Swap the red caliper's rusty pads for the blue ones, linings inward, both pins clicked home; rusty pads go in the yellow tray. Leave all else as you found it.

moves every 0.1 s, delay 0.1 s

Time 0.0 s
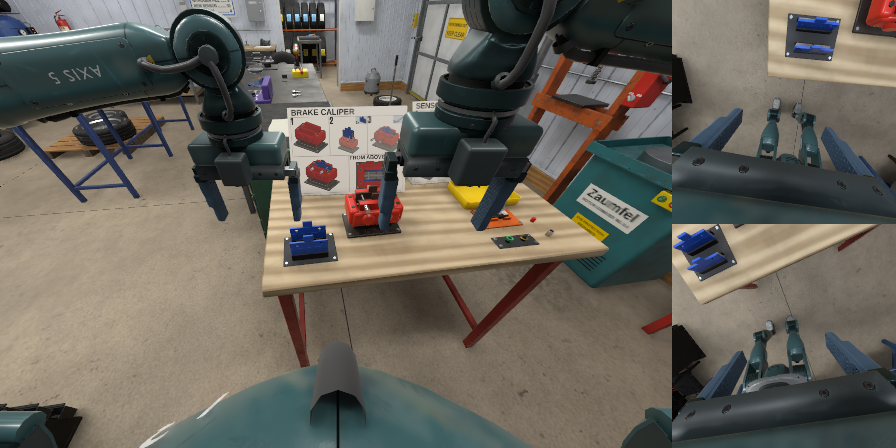C542 R530549304500600500600500499110e604507288 L470561321501600500600499501110e400515293

hold
B501499500
B503496501
B507491503
B510486505
B513482506
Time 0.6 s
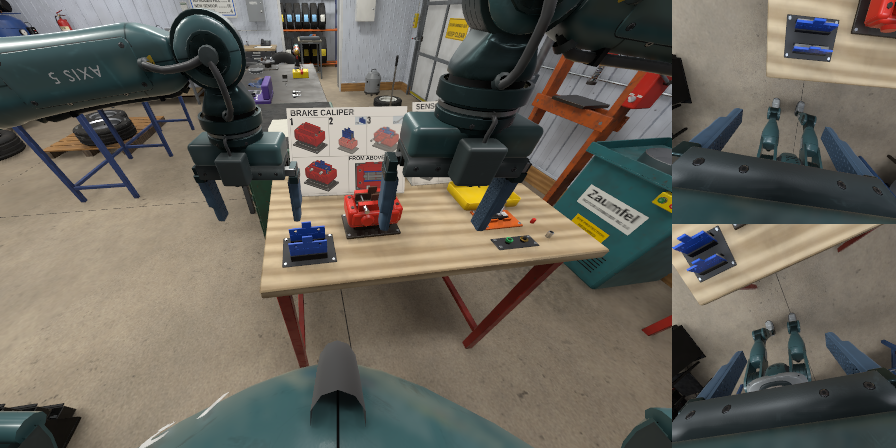C542 R530549304500600500600500499110e604507289 L470561321501600500600499501110e401515294

B516479506
B519475507
B522472509
B524469510
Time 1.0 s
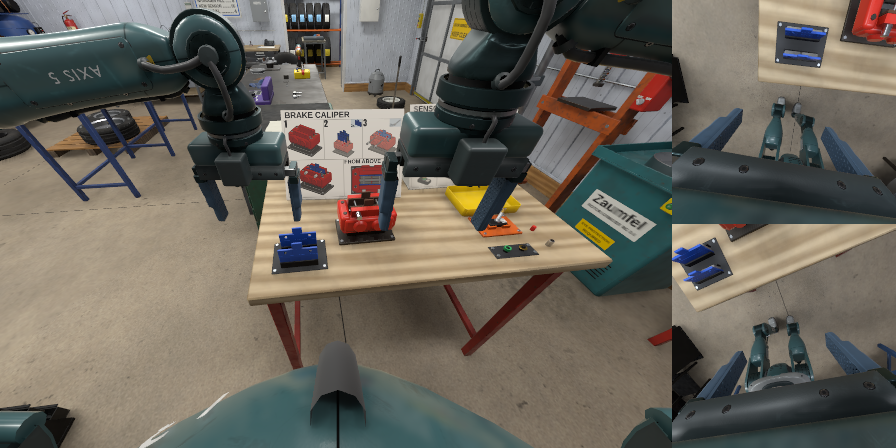C542 R530549304500600500600500499110e604507289 L470561321501600500600499501110e401515293

B526467511
B527465511
B528463512
B528462512
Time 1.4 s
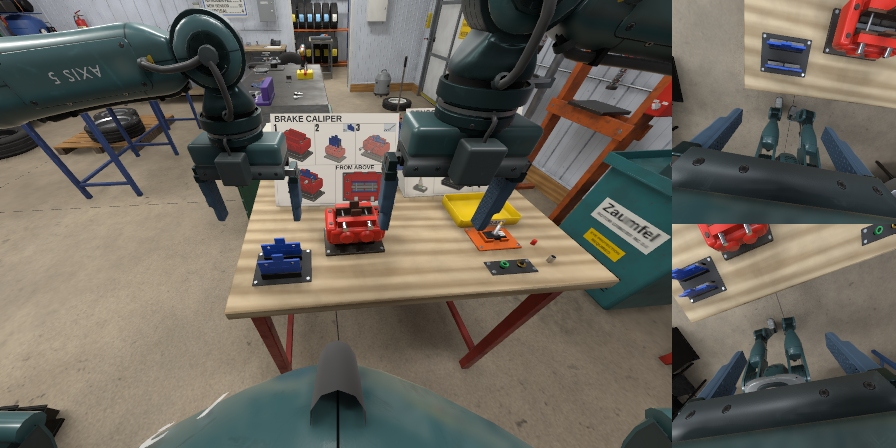C542 R530549304500600500600500499110e604507289 L470561321501600500600499501110e400515293

B528462512
B528463511
B528464511
B528465511
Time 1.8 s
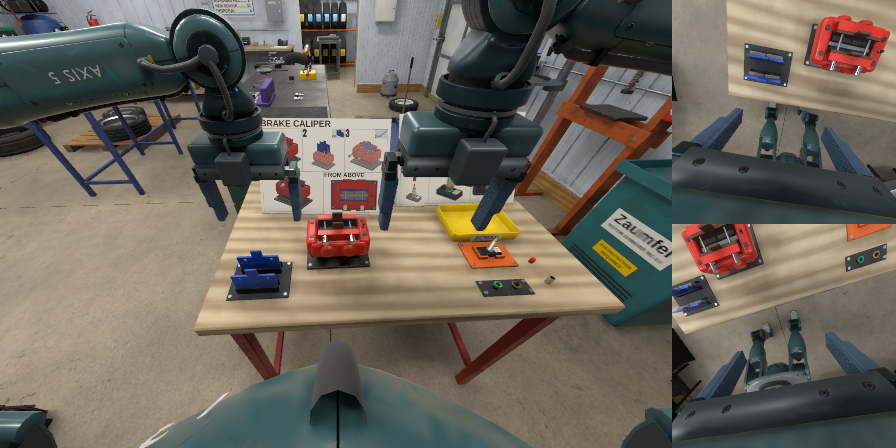C542 R530549304499600500600501499110e604507289 L470561321501600500600499501110e400515293

B526466511
B524468510
B522471509
B519475508
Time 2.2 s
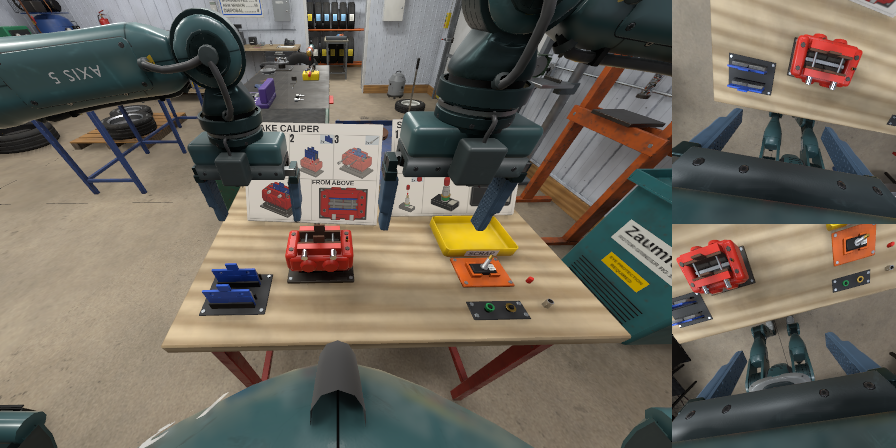C542 R530549304499600500600501499110e604507288 L470561321501600500600499501110e400515293

B516478507
B514482506
B511486505
B507491503
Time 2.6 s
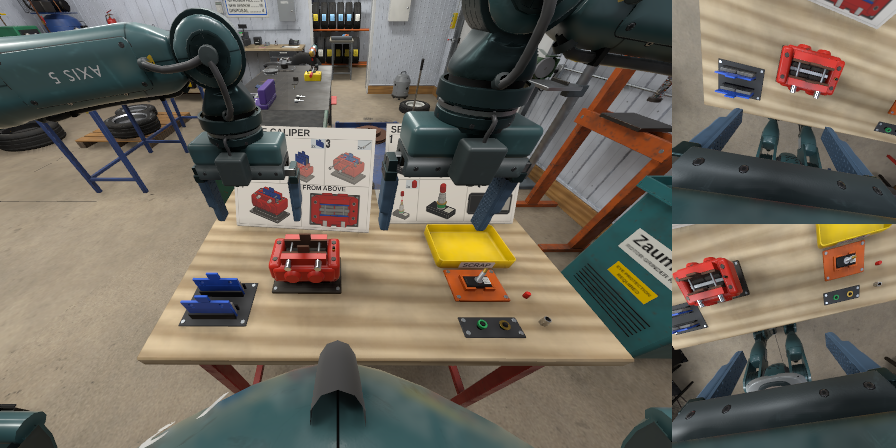C542 R530549304499600500600501499110e604507288 L470561321501600500600499501110e400515293

B504495501
hold
hold
hold
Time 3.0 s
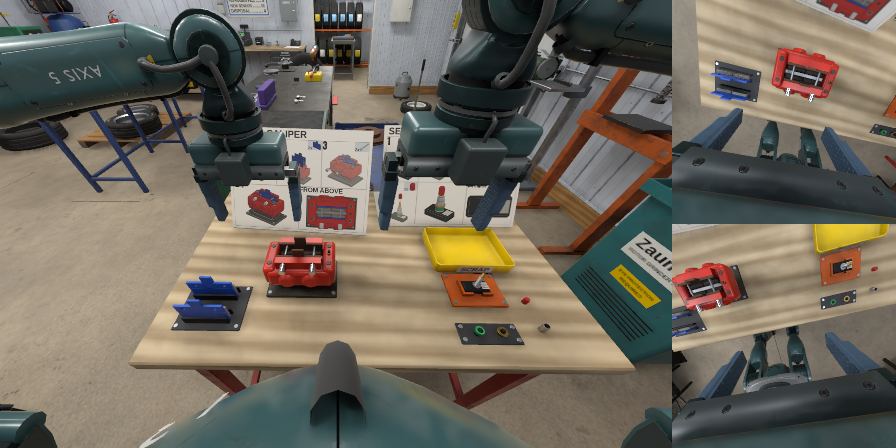C542 R530549304499600500600501499110e604507288 L470561321501600500600499501110e400515293

L491508500500500500460
R499501501500500500460 L481517501500500500460
R491506503500500500460 L471526501500501500460
R481513506500500500460 L465531501500501500460
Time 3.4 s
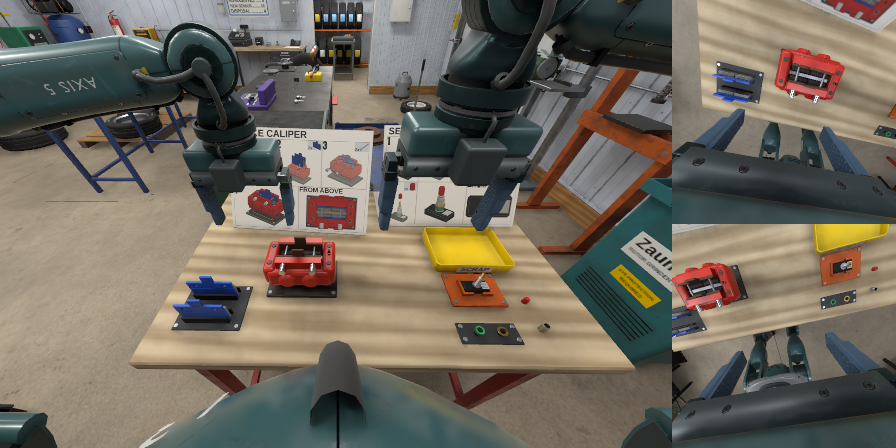C542 R530549304499600500600501499108e603507289 L466564321501600500600499501100e397517292

R471520510500500500460 L462534501500500500460
R465524513500500500460 L462535501499500500460
R462527514500500500460 L463536501
R461527514500500500460e463505520 L464536502e480515478
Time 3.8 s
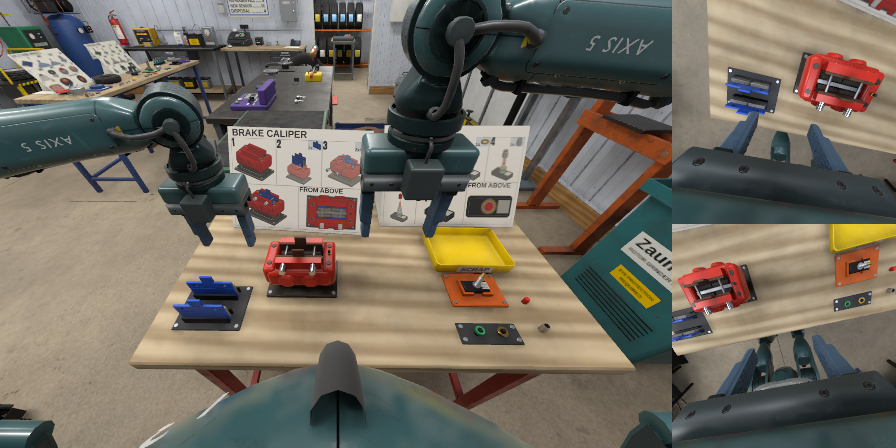C542 R519557308500600500600500499072e594508296 L450579321501600500600499500064e386526283

R461527513500500500464 L466536502e483514479
R461527513 L469535501e486513481
R461527514 L475529501
R462527514 L481520501
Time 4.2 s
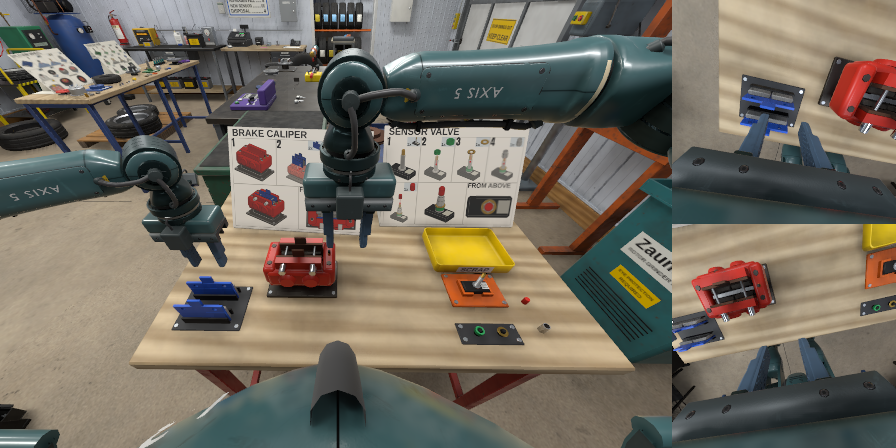C542 R502569313500600500600500499036e577512304 L435594322500600499600500500042e378533274

R462527514 L490510501
R462527514 L497503500
R462526513
R465525512
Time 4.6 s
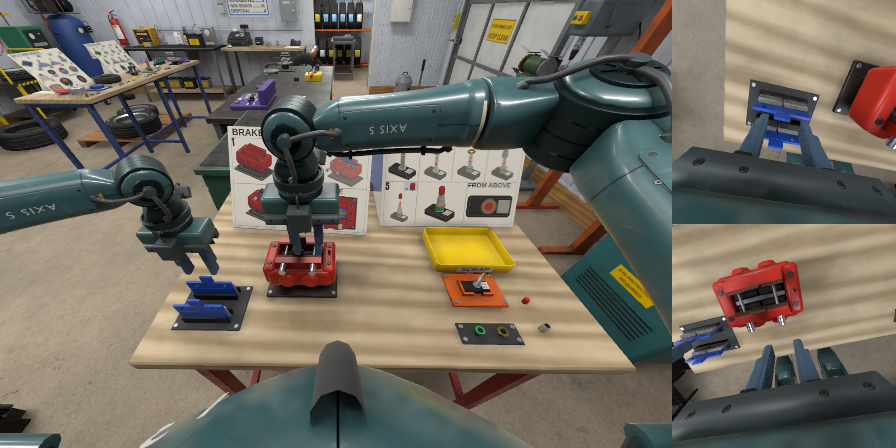C542 R485580319500600499600500499027e560519309 L430600322500600500600500500042e376535271

R472520510
R480514508
R490507504 L501500500
R497502501
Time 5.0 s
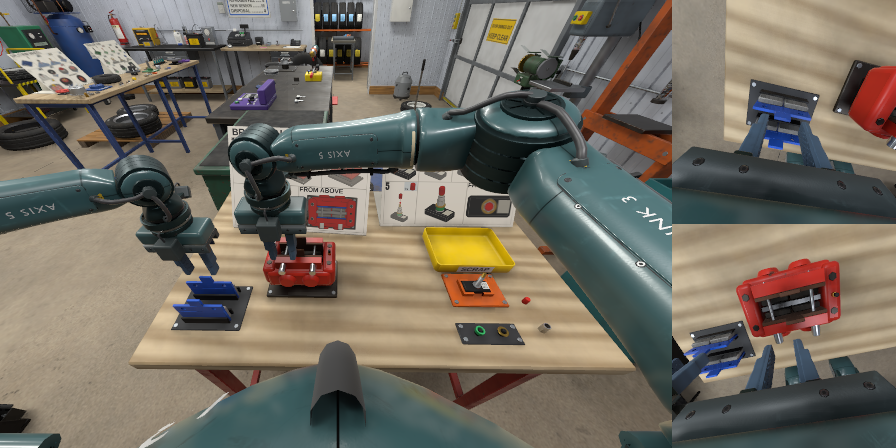C542 R473589323500600500600500499027e546525309 L430600322500600500600500500042e376535271

hold
R500500500
R500501500
R499508497
R498516494
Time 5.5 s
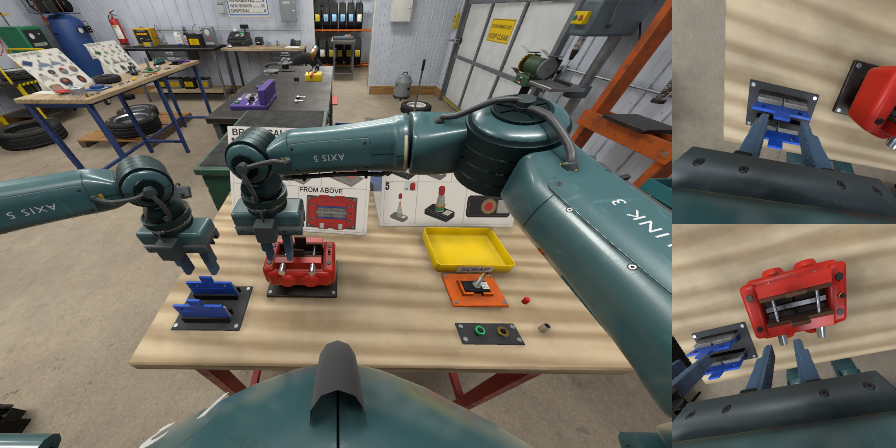C542 R472590324500600500600500499027e546526309 L430600322500600500600500500042e376535271

R497519494
R498518496
R499516498
R500514499
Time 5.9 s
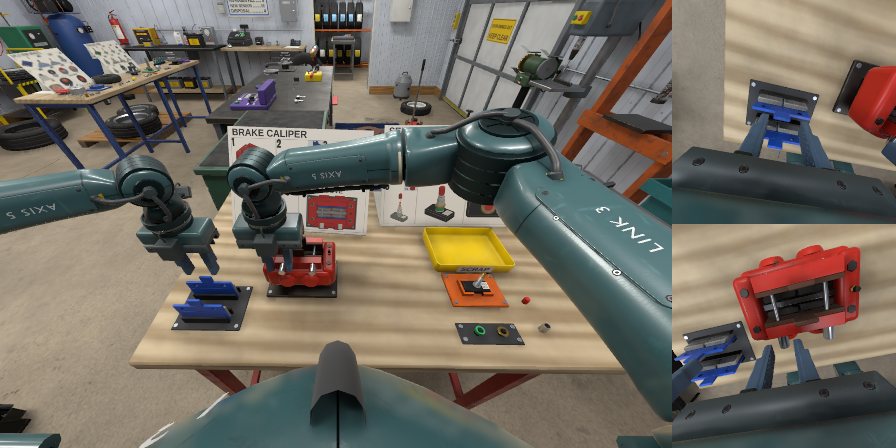C542 R471597321500600500600500499027e545529309 L430600322500600500600500500042e376535271

R500508500
hold
R500500500
R500500499500500499473
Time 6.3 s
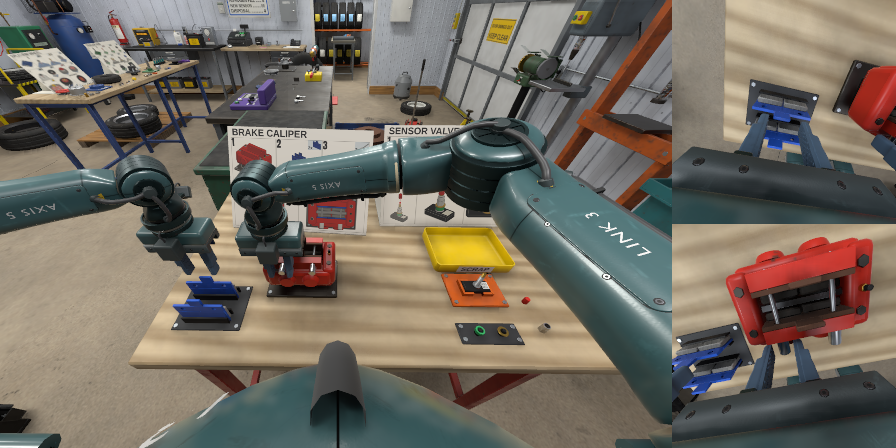C542 R471601321500600500600500499027e544531310 L430600322500600500600500500042e376535271

hold
R500500500500500500500
hold
hold
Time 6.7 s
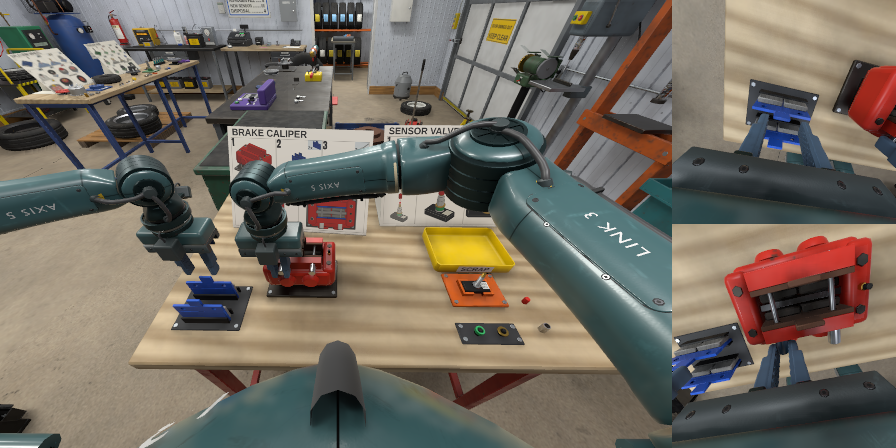C542 R471601321500600500600500499013e544531309 L430600322500600500600500500042e376535271

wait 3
R499500495e500494499
R499500488e501493499
R499499479e501497500
R498499472499500500500e501498500
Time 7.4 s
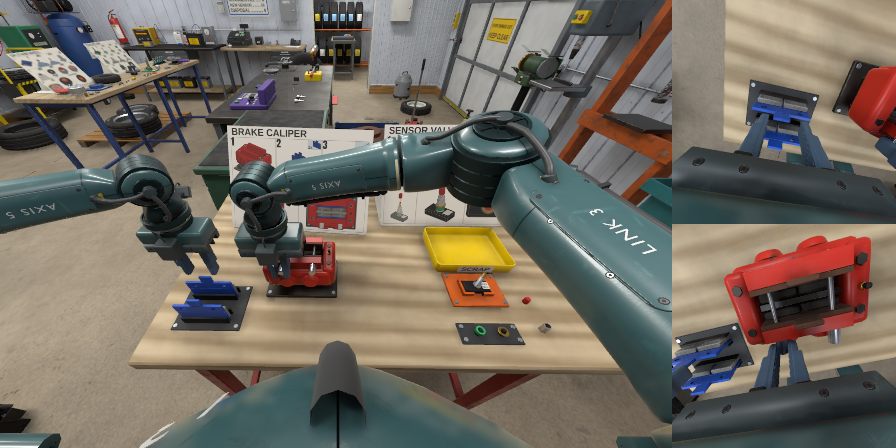C542 R471601320500600501600500498013e544529309 L430600322500600499600500500042e376535271

R498499469
R498500468
R498499464
R498499462
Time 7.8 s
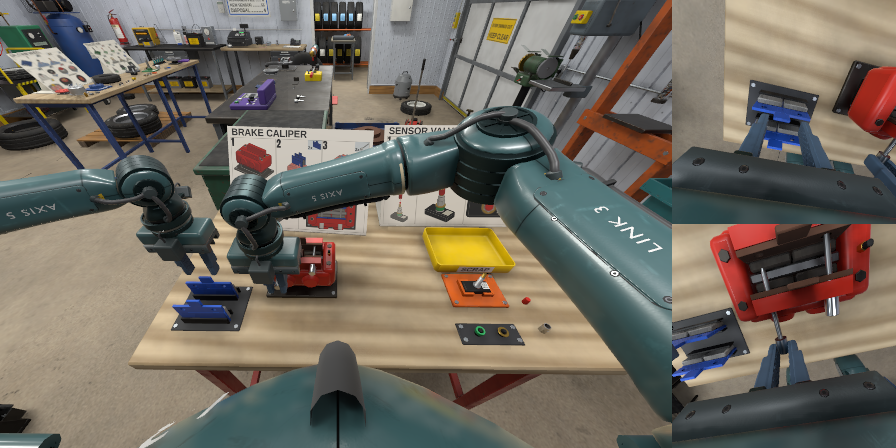C542 R471601310500600501600500498013e544528309 L430600322500600500600500500042e376535271

R499499468
R499500474
R500500485
R500500495
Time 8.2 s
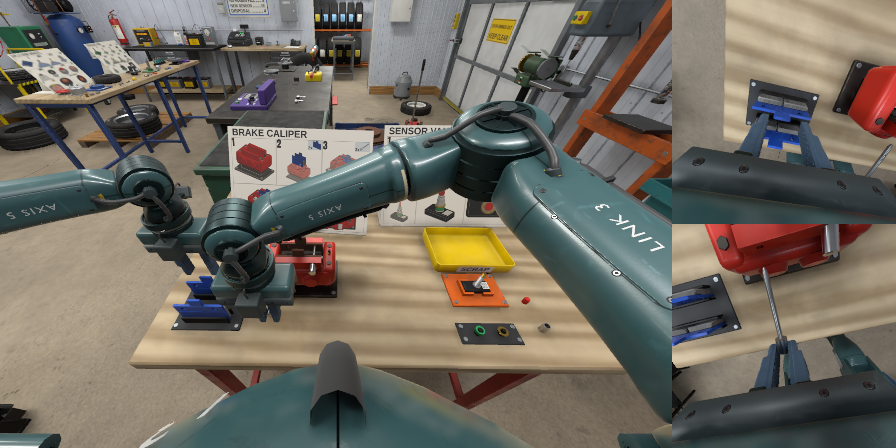C542 R471601296500600500600500498013e542527309 L430600322500600500600500500042e376535271

hold
R500500500
R500502500
R500513499499500500500
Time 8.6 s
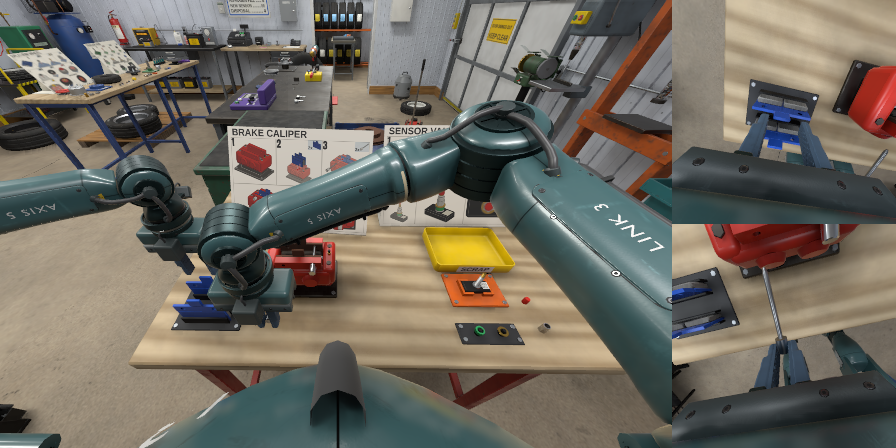C542 R471601295500600500600500498013e542527309 L430600322500600500600500500042e376535271

R500526499498500500500
R500536499497500501500
R500540499497500501500
R500537498497500500500
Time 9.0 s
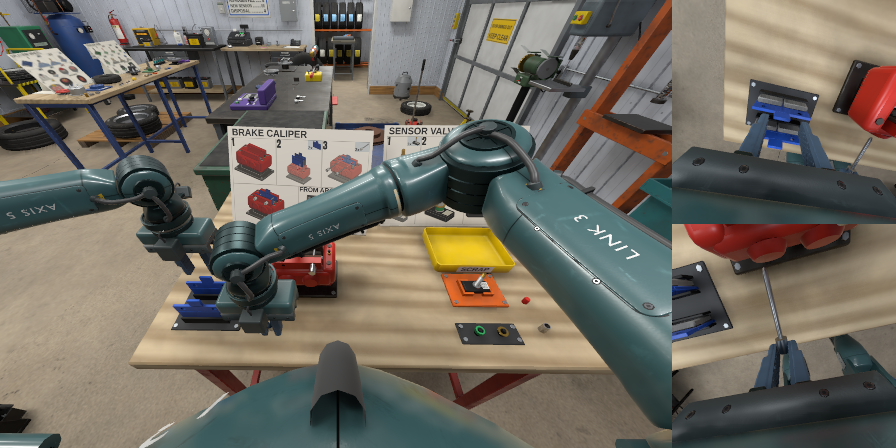C542 R470611295500600497600500498013e541533309 L430600322500600500600500500042e376535271

R500529499
R500520500499500500500
R500512500
R501506499
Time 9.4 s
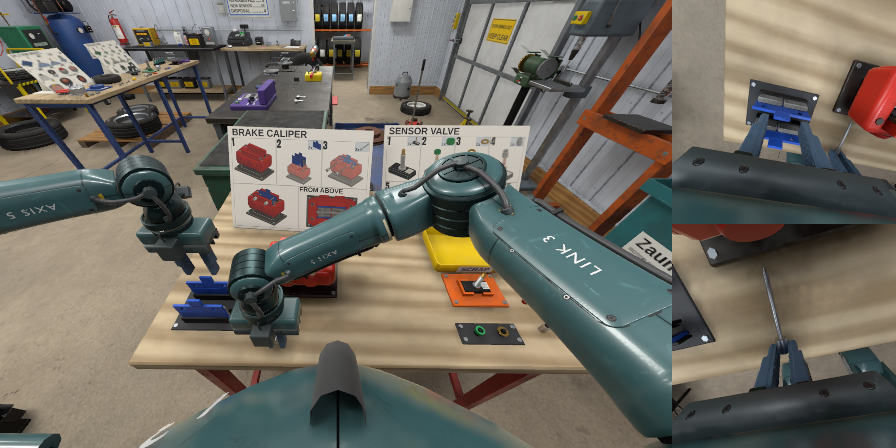C542 R470624294500600494600500498013e540542309 L430600322500600500600500500042e376535271

hold
R500500500
hold
hold
hold
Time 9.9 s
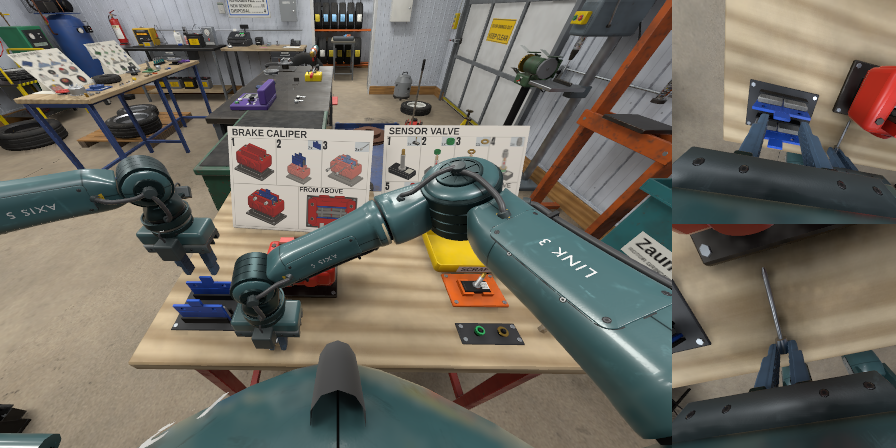C542 R471625294500600494600500498013e540542309 L430600322500600500600500500042e376535271

R500500500500500500514
hold
hold
hold
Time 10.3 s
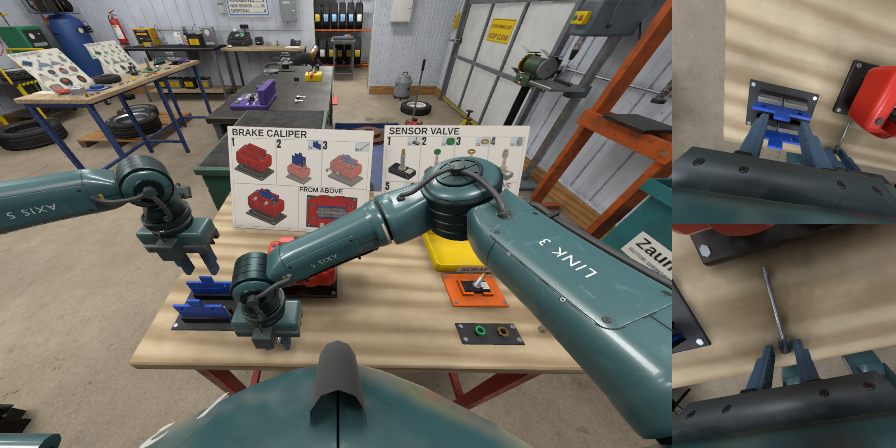C542 R471625294500600494600500498027e540542309 L430600322500600500600500500042e376535271

R500494500
R500483501
R503472504
R508464508501500500500e511474502
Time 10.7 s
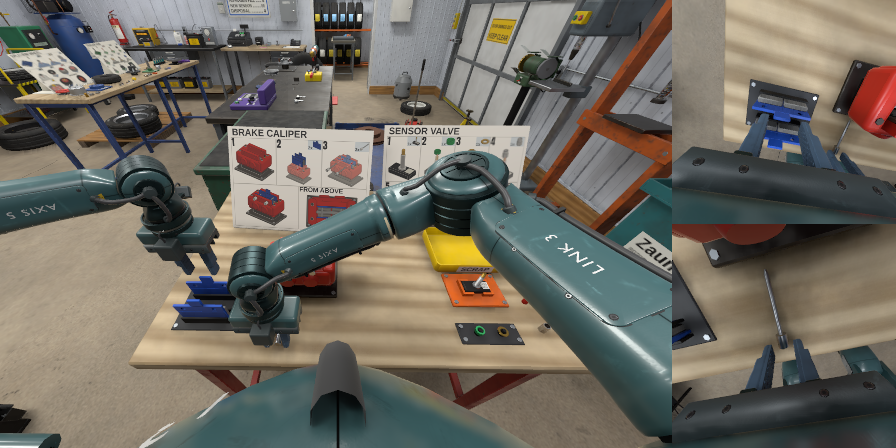C542 R471620295500600494600500498027e540541309 L430600322500600500600500500042e376535271

R514462515502500500500
R520464522502500500500
R524466526502500500500
R526467527502500499500
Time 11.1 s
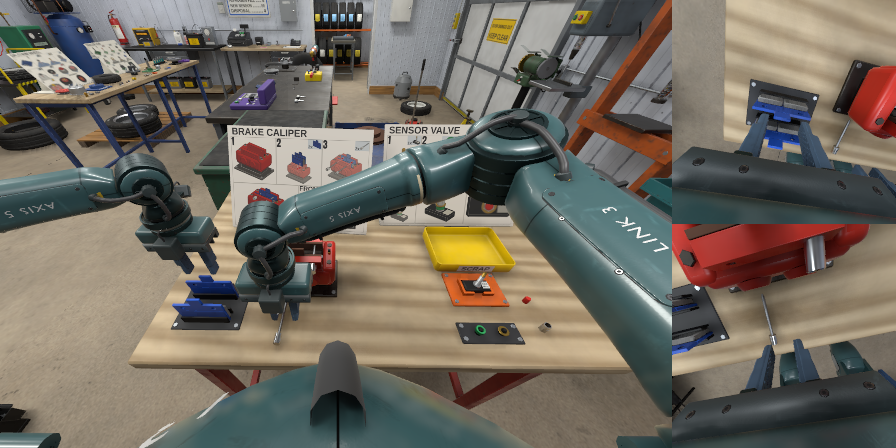C542 R478604302499600497600500498027e549529310 L430599322500600500600500500042e376535271

R523473528502500499500
R518483530502500500500
R511495529
R505507525
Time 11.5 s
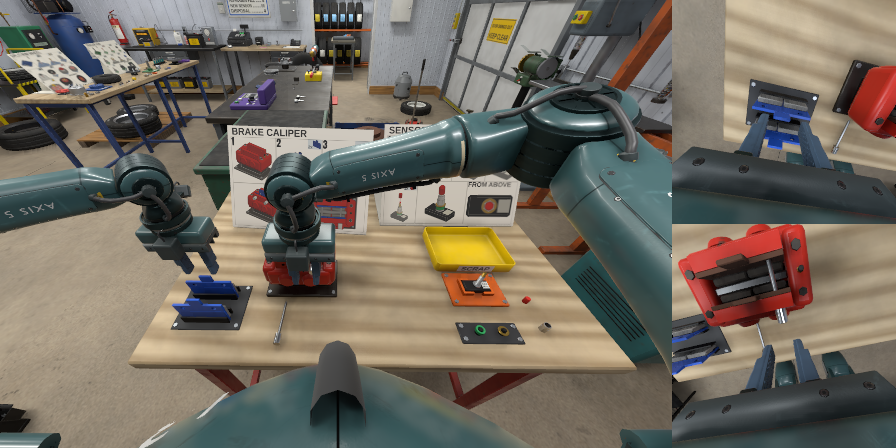C542 R486594315499600500600501498027e560523310 L430599322500600500600500500042e376535271

R502514517
R500517509
R500513503
R500507500
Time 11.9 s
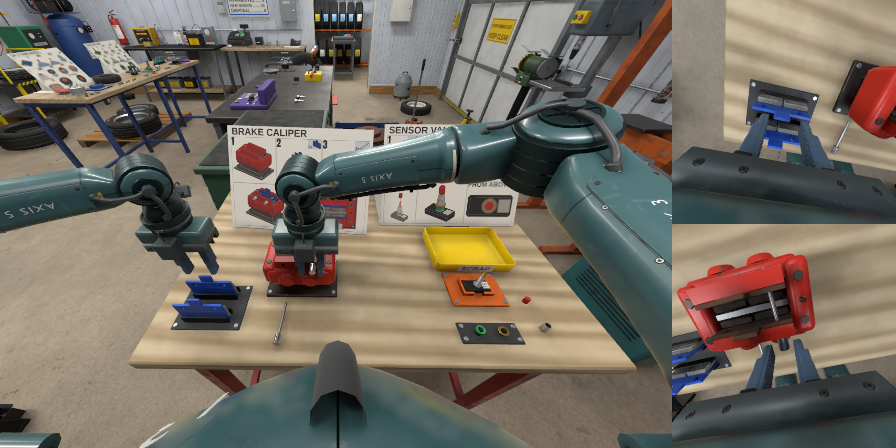C542 R487599321500600499600500498027e560527310 L430599322500600500600500500042e376535271

hold
hold
R500500500500499500473
hold
hold
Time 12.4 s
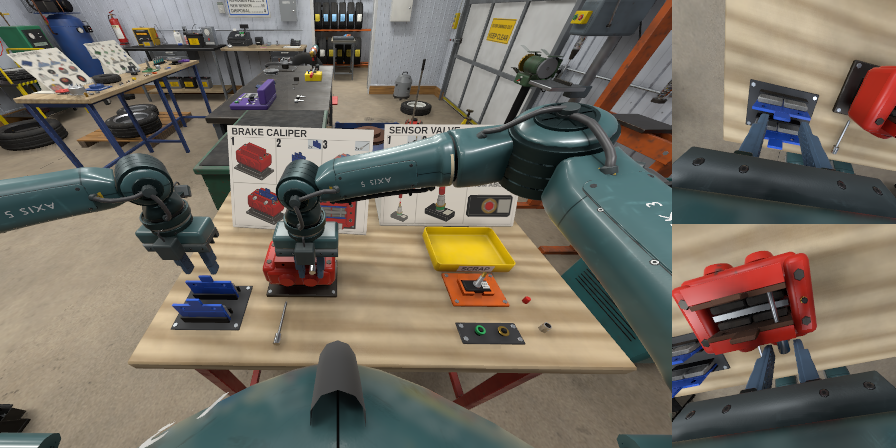C542 R487600321500600500600500499027e560528310 L430599322500600500600500500042e376535271

hold
hold
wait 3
R499499494
R499499487501501500500
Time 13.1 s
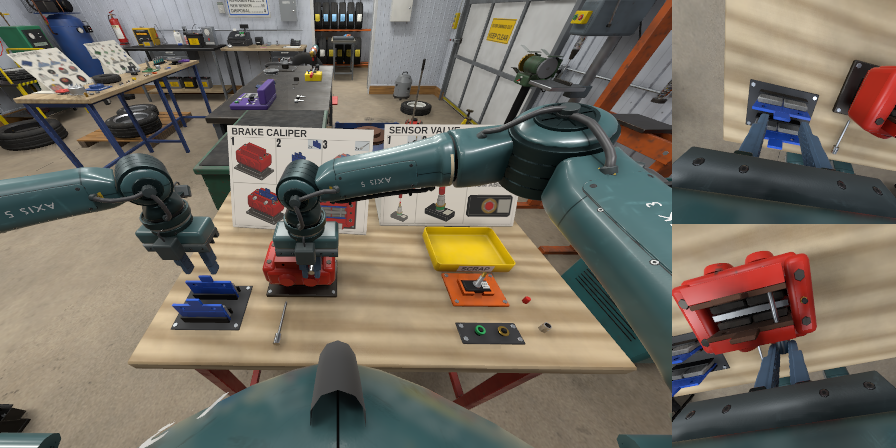C542 R487600321500600500600500499013e560528310 L430599322500600500600500500042e376535271

R499499478
R498499471
R498499468
R498500466
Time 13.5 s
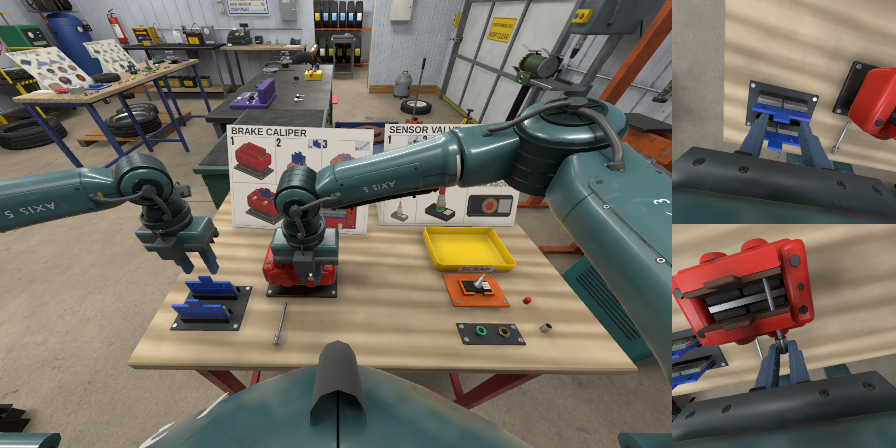C542 R487600316500600502600500498013e560526310 L430599322500600499600500500042e376535271

R498500462e497495500
R498499461498499500500e495495500
R498499469e493494499
R499500474
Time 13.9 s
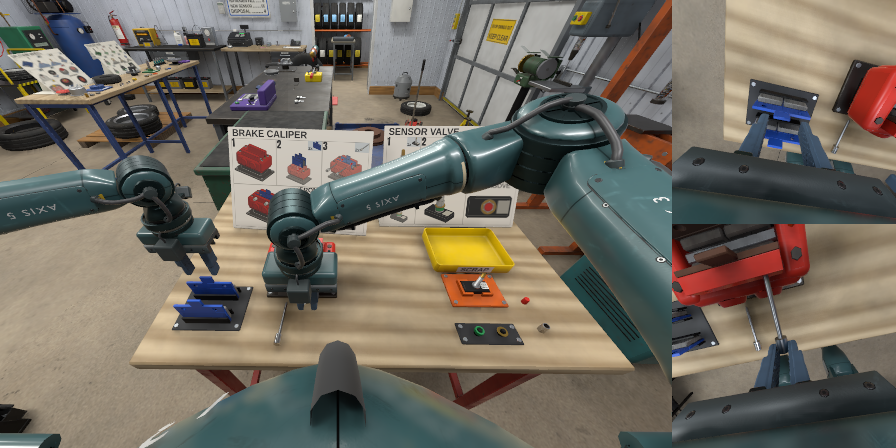C542 R487601302500600501600500498013e559526310 L430600322500600500600500500042e376535271

R500500484
hold
hold
hold
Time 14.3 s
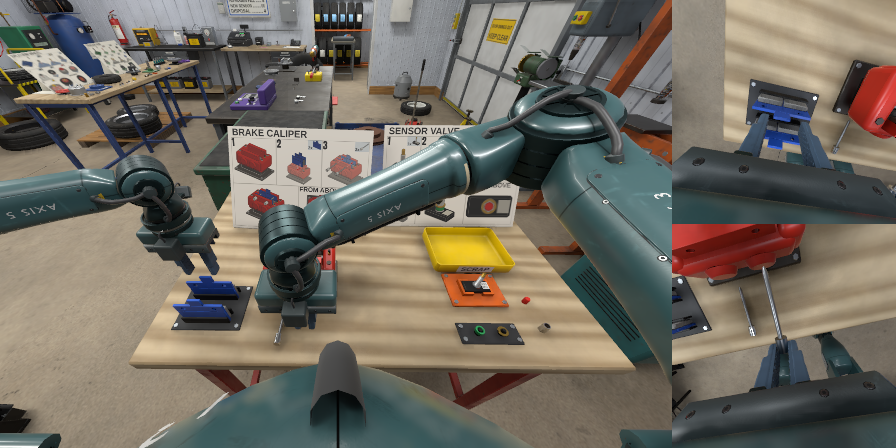C542 R487601295500600500600500498013e557524310 L430600322500600500600500500042e376535271

hold
R500513499499500500500
R500527499498500500500
R500537499497500500500
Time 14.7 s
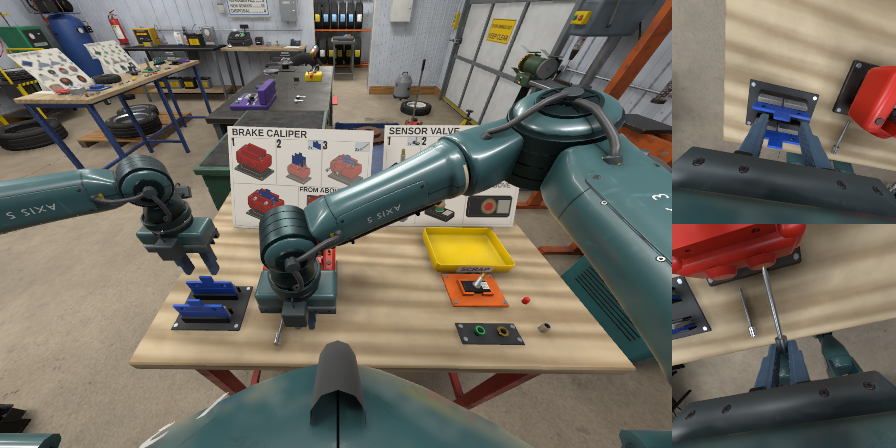C542 R487603295500600500600500498013e557525310 L430600322500600500600500500042e376535271

R499540499497500500500
R500536498497500500500
R500528499
R500520499499500501500
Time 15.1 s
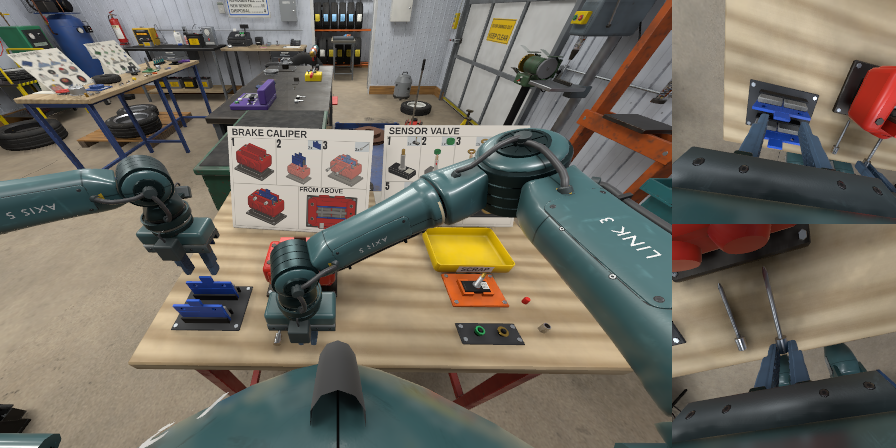C542 R486619294500600495600500498013e555536311 L430600322500600500600500500042e376535271

R500513500
R501506500
hold
R500500500
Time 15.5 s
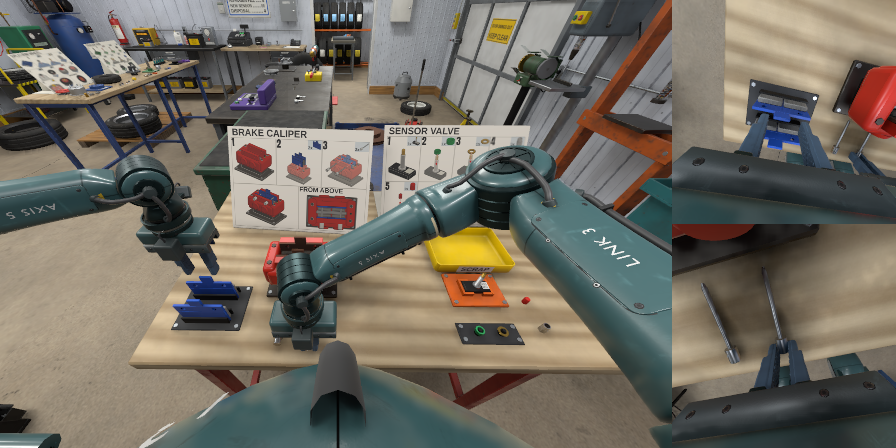C542 R487625294499600494600500498013e554540311 L430600322500600500600500500042e376535271

hold
R500500500500500500514
hold
hold
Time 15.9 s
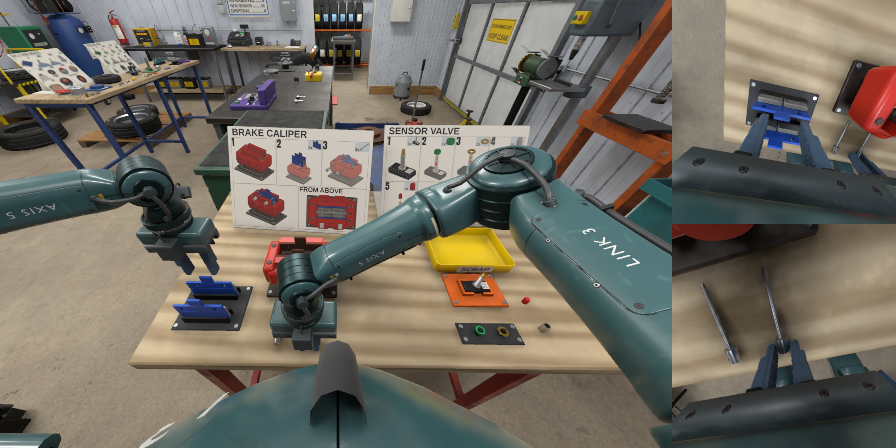C542 R487625294499600494600500498023e555540311 L430600322500600500600500500042e376535271

hold
R500498500
R499487500
R499473502500500500515
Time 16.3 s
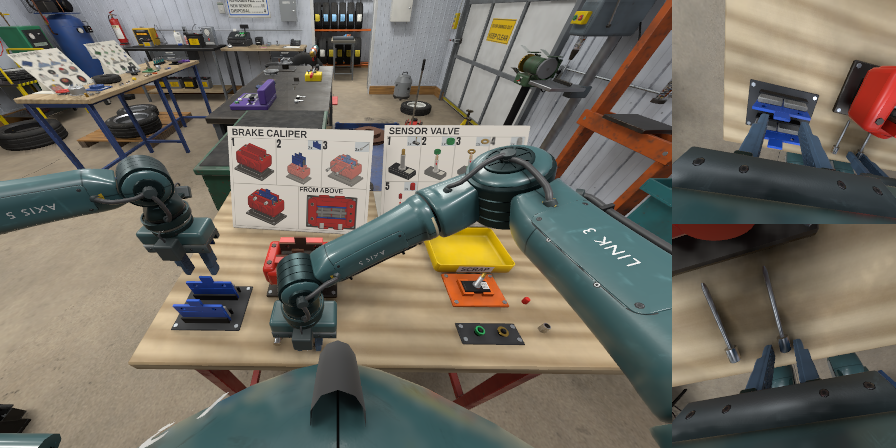C542 R487624294500600494600500498027e555540311 L430600322500600500600500500042e376535271

R497462509
R494457516501500499500
R490455524502500499500
R488456530503500500500
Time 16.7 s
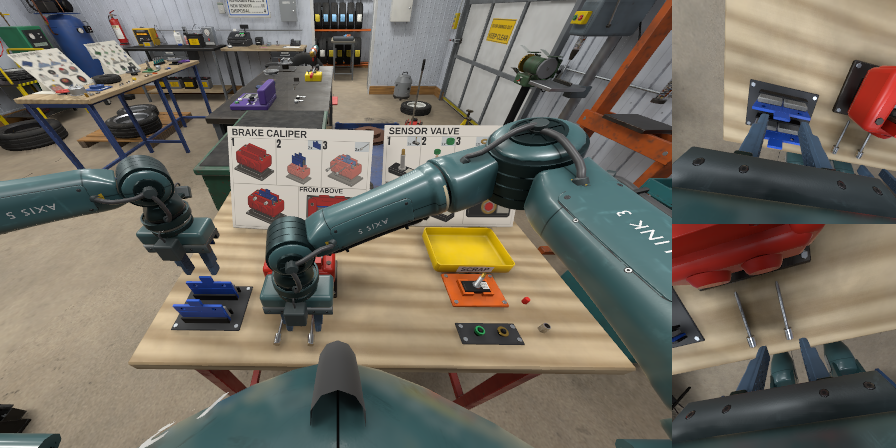C542 R484608299500600495600500498042e556532311 L430600322500600500600500500042e376535271

R488459534503500500500
R490463538503500500500
R493474543
R497486546
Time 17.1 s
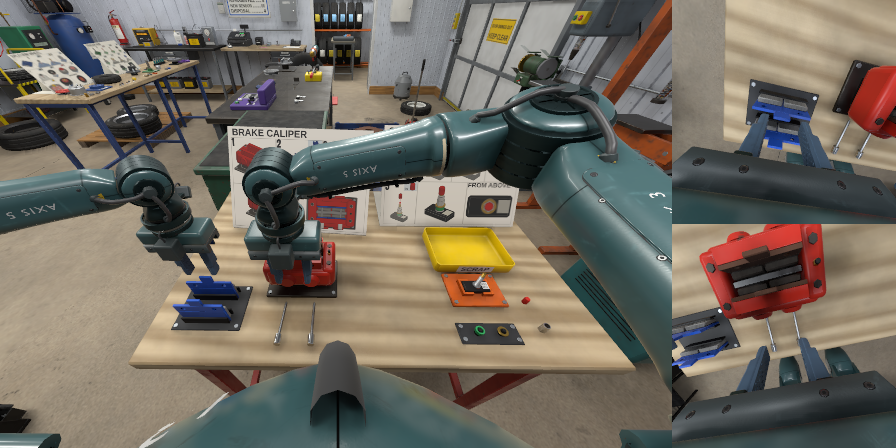C542 R480590314500600499600500498042e554524310 L430600322500600500600500500042e376535271

R500494541e492500500
R501498530
R500499516
hold
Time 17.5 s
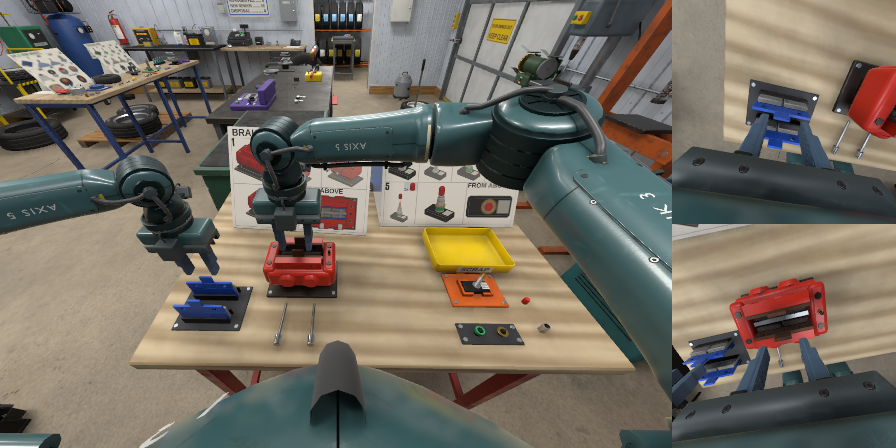C542 R479588329500600499600500498042e552524309 L430600322500600500600500500042e376535271

hold
R500501500
R500502500 L500501500
R500509500 L499509500
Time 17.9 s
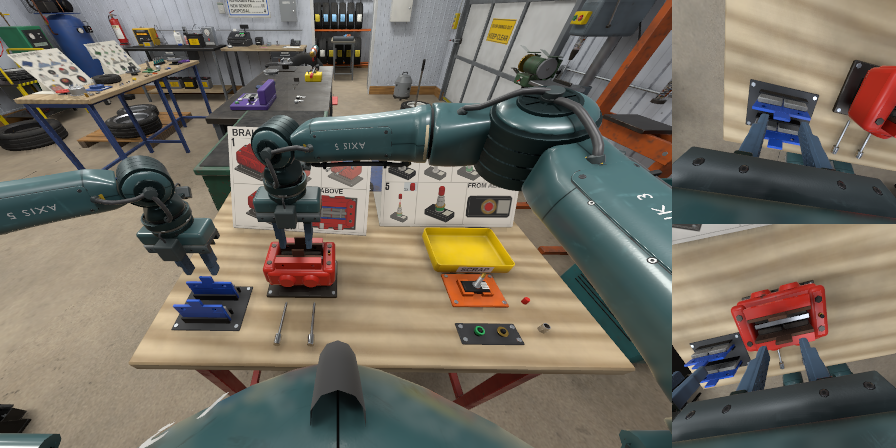C542 R479588330500600500600500498042e551524310 L430600322500600500600500500042e376535271

R500516501500500499500 L498518500
R500519501 L498521500
R500517501 L499518500501500500500
R500510500 L499511500
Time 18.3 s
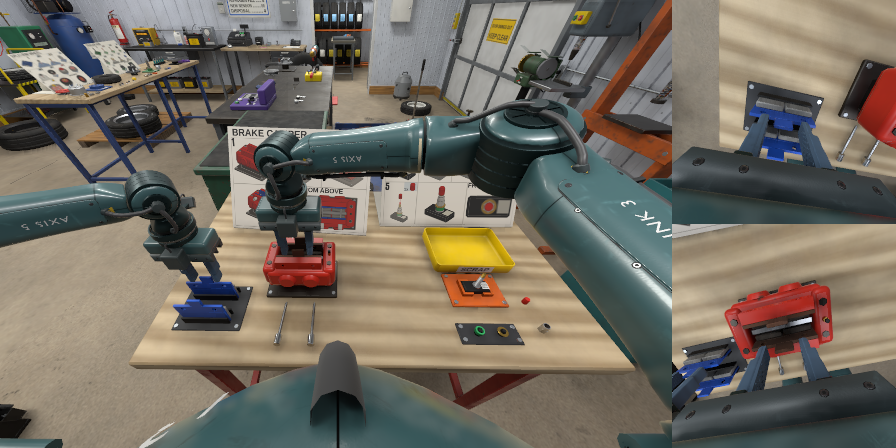C542 R479594330500600500600500498042e551527310 L430607322500600500600500500042e376537271

R500503500
R500500500
R500500500500500500460 L500500500500500500460
R500500500500500500460 L500500500500500500460
